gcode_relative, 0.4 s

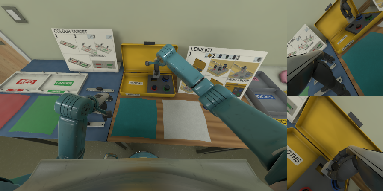R 650 -89 109, -1 1 -100, 100 -2 -1, 24, tips 16 29 124, 22 67 125, 4 68 124. L 370 184 112, -4 0 -100, -100 0 4, 96, tips 15 12 123, 21 -106 124, 4 -106 125. Base. Head 0 55. Camera 139 0 557, 57 0 -82, 0 -100 0

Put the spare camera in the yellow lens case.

T1 G91 G1 X7.1 Y8.9 Z-19.5 A-0.1 B0.0 C-0.9 S9.7
